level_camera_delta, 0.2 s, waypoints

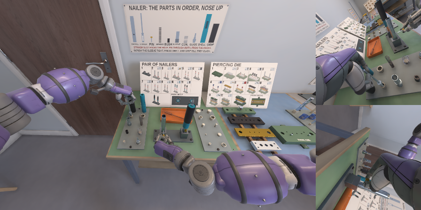R 26 436 265, 3 34 94, -100 0 3, 0, tips 15 36 124, 16 57 125, 7 44 63, -10 42 56. L -164 397 447, 9 100 2, -97 9 -23, 0, tips 18 -36 106, 19 -54 108, 7 -44 73, -10 -40 65. Base. Head 10 42. Camera 1295, 0 67 74, 100 0 0

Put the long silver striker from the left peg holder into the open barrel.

R500500500t501513495i502487495m500500500r500500500 L500499500500500500500t501496498i501502499m500500497r500500497
